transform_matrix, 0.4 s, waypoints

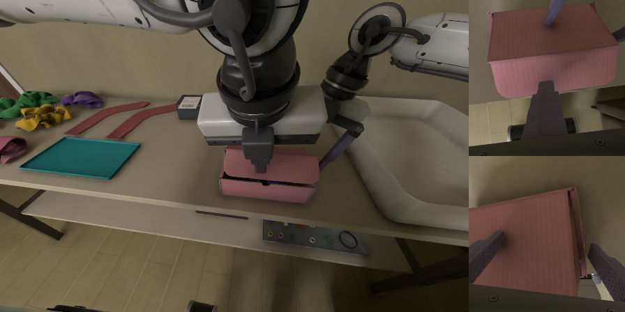R 482 -95 107, -1 22 -97, -32 -92 -21, 128. L 372 -6 162, 36 -11 -93, 2 -99 12, 0. Base. Head 9 43. Camera 152 13 389, 72 11 -68, 15 -99 0
right matrix: 0.948 -0.319 -0.008 0.482 -0.309 -0.924 0.224 -0.095 -0.079 -0.209 -0.975 0.107; gripper: 0.128
left matrix: 0.932 0.018 0.363 0.372 0.061 -0.992 -0.109 -0.006 0.358 0.123 -0.925 0.162; gripper: 0.000
base: 0.000 0.000 0.000
head: 0.151 0.752

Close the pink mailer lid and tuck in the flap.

right matrix: 0.948 -0.318 -0.010 0.482 -0.309 -0.926 0.216 -0.096 -0.078 -0.201 -0.976 0.105
left matrix: 0.933 0.003 0.360 0.386 0.047 -0.992 -0.114 -0.006 0.357 0.123 -0.926 0.128
